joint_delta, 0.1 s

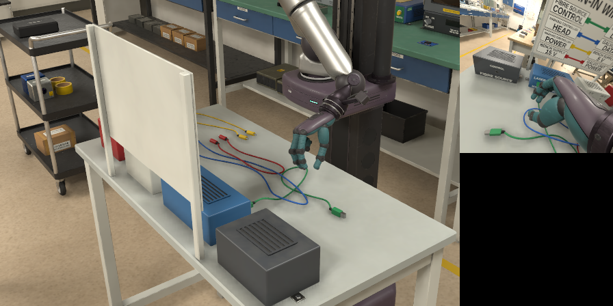R joints -22 43 48 115 72 -67 -24, 413 374 123, 29 28 -92, 95 -23 23, 23, tips 15 28 124, 24 66 125, 6 66 125, -10 40 66, -21 39 59. Torso joints 726. Base. Camera 1285 1390 825, -48 -76 -45, -83 55 -5

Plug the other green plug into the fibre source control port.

R468547474529353516498501t500500500r500500500l500500500 B500500500
